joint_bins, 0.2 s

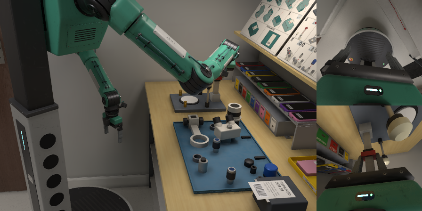R joints 37 33 -35 77 65 -65 143, 718 -245 958, 35 47 -81, -80 59 0, 40. L joints 38 18 -115 88 33 -60 99, 269 46 652, 0 0 -100, 0 -100 0, 110. Torso joints 811. Base. Camera -518 -1132 1494, 62 66 -43, 73 -68 2

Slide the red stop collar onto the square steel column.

128 128 128 128 129 128 127 120 128 128 128 128 128 128 128 255 128 128 128 128
